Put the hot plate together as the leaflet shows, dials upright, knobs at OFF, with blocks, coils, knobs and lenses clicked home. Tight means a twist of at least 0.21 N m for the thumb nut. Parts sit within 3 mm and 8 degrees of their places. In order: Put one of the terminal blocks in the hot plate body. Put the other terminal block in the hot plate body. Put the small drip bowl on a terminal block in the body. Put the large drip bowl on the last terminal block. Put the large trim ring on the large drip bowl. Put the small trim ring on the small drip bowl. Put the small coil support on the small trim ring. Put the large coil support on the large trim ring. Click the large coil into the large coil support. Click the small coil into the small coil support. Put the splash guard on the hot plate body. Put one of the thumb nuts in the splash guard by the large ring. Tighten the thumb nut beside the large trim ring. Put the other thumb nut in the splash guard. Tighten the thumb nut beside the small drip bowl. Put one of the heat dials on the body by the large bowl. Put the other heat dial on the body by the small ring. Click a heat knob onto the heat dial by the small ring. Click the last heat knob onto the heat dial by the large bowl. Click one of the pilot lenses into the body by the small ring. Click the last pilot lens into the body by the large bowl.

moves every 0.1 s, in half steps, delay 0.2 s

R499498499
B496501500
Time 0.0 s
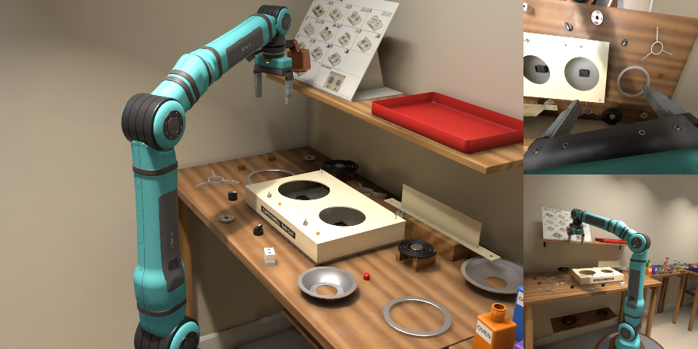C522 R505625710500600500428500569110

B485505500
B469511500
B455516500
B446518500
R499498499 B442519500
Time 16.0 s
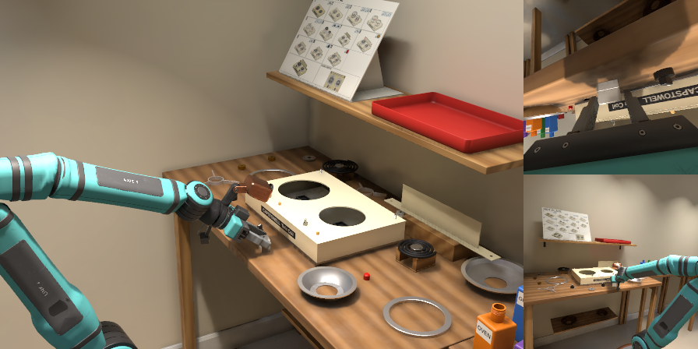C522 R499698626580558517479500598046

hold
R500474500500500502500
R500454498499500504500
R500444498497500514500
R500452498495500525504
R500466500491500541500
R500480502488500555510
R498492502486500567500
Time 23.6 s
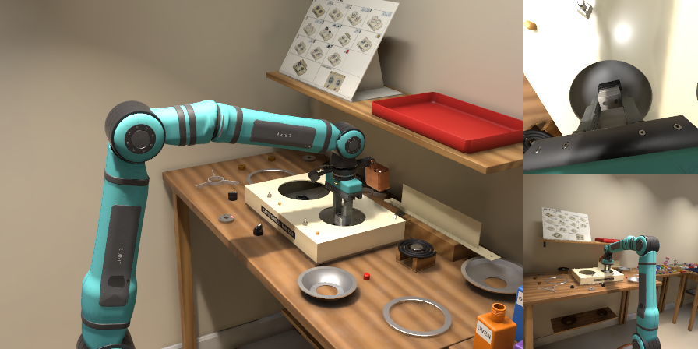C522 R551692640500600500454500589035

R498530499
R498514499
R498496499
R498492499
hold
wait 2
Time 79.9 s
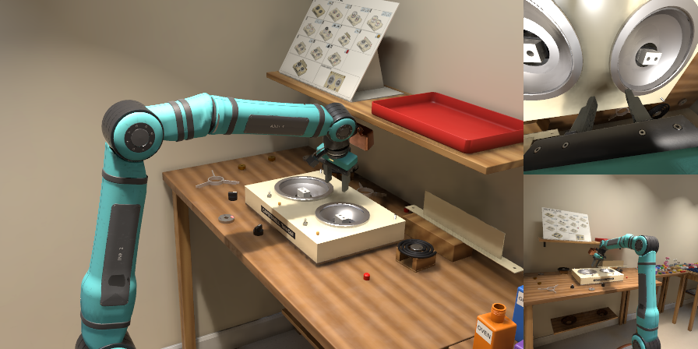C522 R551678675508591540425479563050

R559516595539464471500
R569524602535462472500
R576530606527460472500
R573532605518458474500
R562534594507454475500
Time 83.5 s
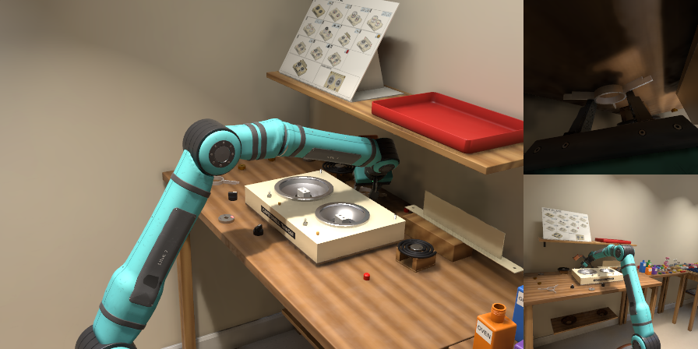C522 R579703717492576564401500488053

R520416466516518472500
R516418448521532474500
R505424430522544480500
R496432422520550491500
R491442416518554500500
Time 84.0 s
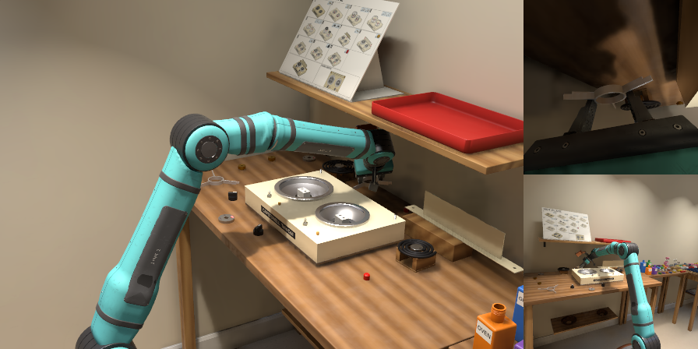C522 R582690712508571570401514498053

R485450413513552509500
R473458407510552515500
R461470392504550518500
R447480380499552519500
R436490370494552519500
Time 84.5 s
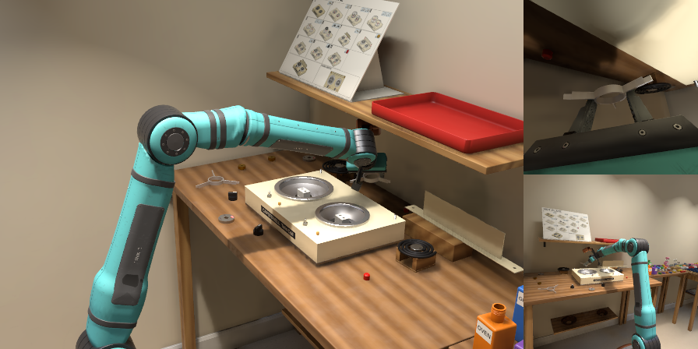C522 R579680694532564569407509535053

R430494365491554519500
R427496360489554517500
R425496358489556516500
R424494360491556514500
R425490362491556511500
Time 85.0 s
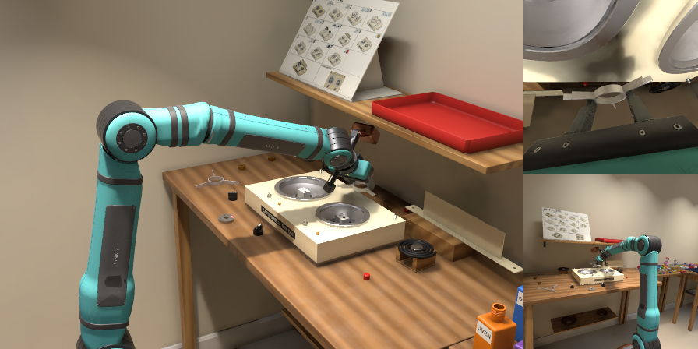C522 R568679671544571555422500562053

R429492368493552507500
R435496380493548505500
R452510408496536502500
R466520439496526502500
R482520468497514501500
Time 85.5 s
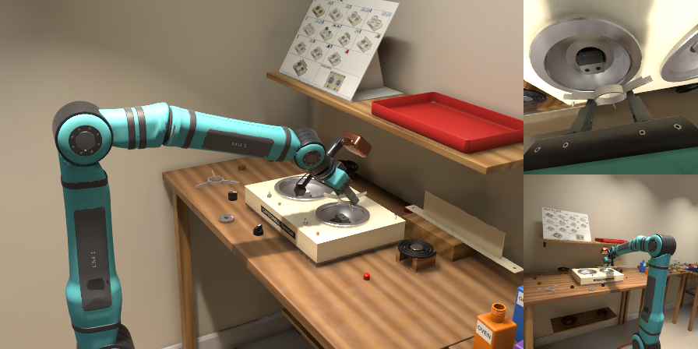C522 R554678645556576534449499586053

hold
hold
hold
R496498498
hold
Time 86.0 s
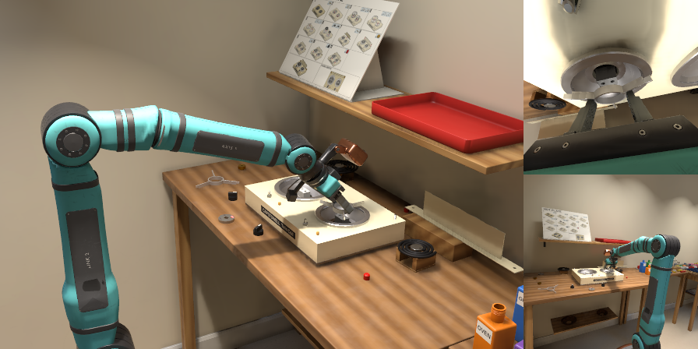C522 R552681641557576529454500589053

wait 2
R498506499
R496514498
R496518498
R496516498
R498510499
R498506499500500500510
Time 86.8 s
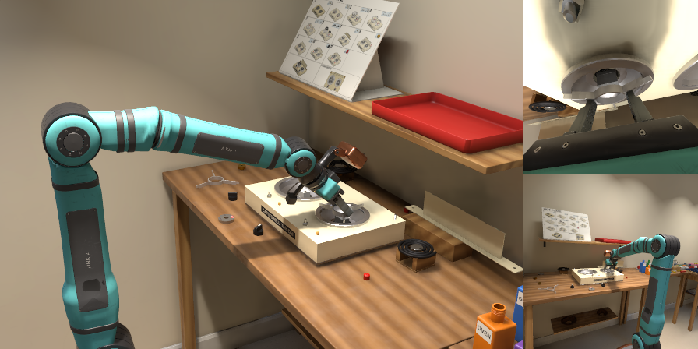C522 R552683641557576529454500589053

hold
R497498501
hold
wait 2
R495476502
R489456508499500502500
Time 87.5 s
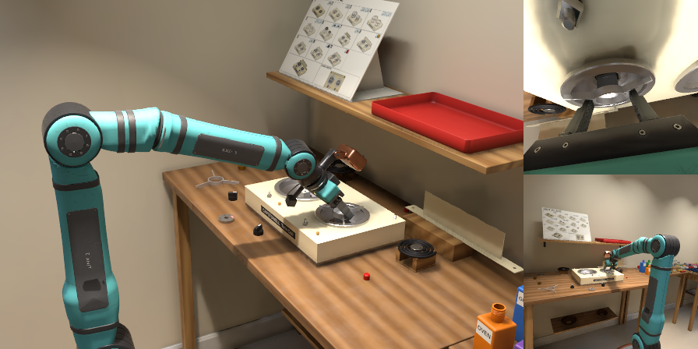C522 R552684641557576529454500589063

R471446526501504507500
R450448549501508512500
R425464576502514519500
R406478594503518521500
R395492605501520525500
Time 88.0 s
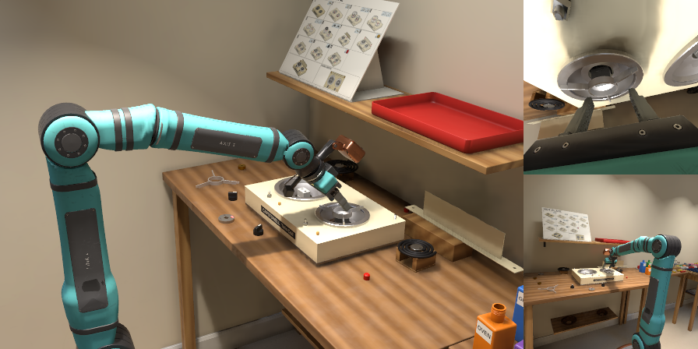C522 R548678645555579528456498590063

R391502609501520527504
R390506611502520527500
R390508613501522526505
R390510613502522526500
R388510612500522527509
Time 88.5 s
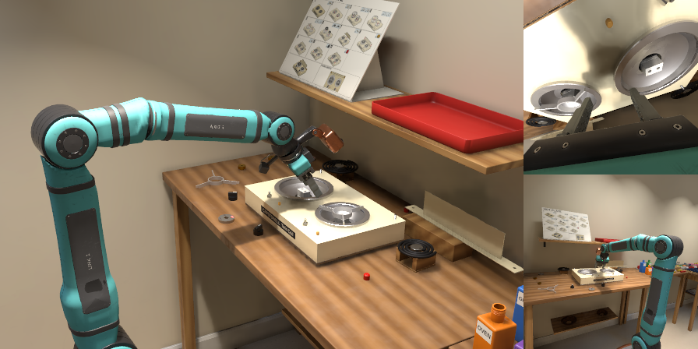C522 R531676663546586523468492594067

R389512613499522527500
R389510614498522526500
R390512615497524526500
R390512614498524526500
R391514615497524524500
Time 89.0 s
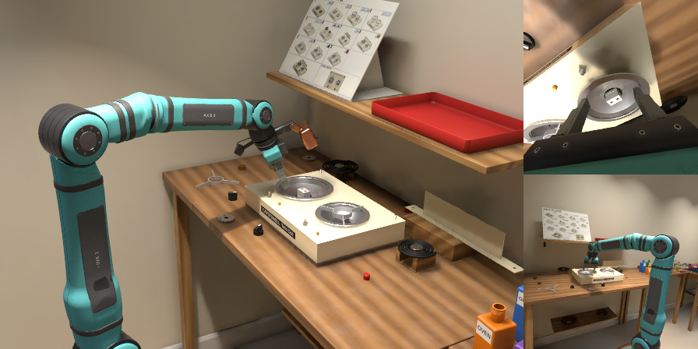C522 R510679684535592517484488598078

R389518615498524524500
R392520614497524524500
R392524614496524524500
R394526614496524524500
R394530614495524524500
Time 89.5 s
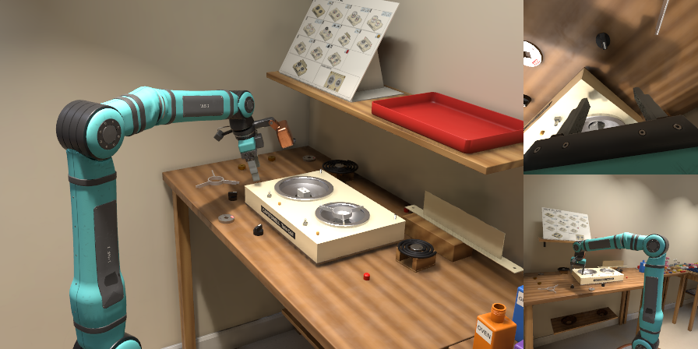C522 R490682706523597510502489599078

R393534612494524523500
R395536610493522523500
R400544607493522521500
R409548597494520520500
R429550575495516515500
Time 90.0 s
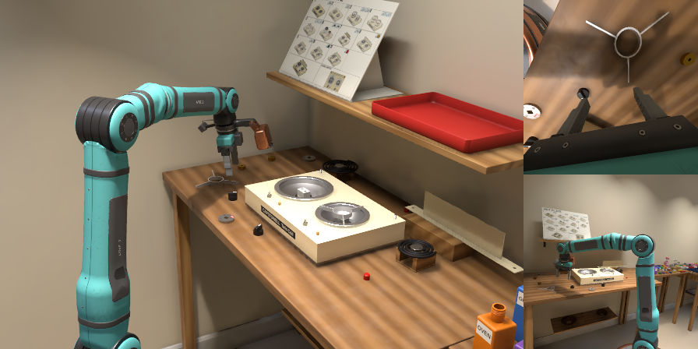C522 R470687727510599504519495598078

R451544552
R472532526500506506500
hold
hold
hold
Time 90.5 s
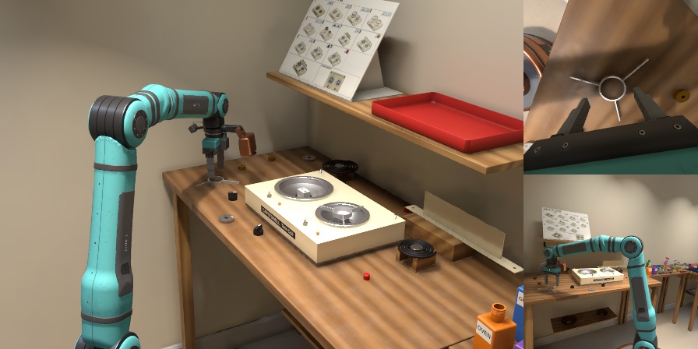C522 R457696741501600500529500596078

hold
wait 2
R503496497
hold
hold
R501498496
